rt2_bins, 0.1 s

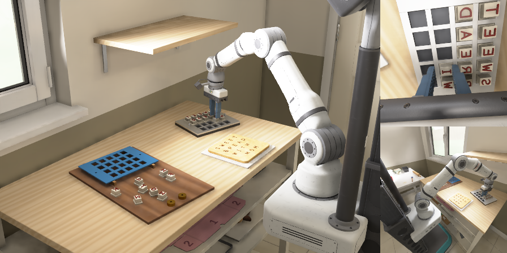R 632 -278 55, 0 0 -100, 93 -36 0, 29. Base. Camera -370 1370 834, 52 -76 -40, -82 -57 0

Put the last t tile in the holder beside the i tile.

0 125 144 131 128 128 120 188 128 128 128
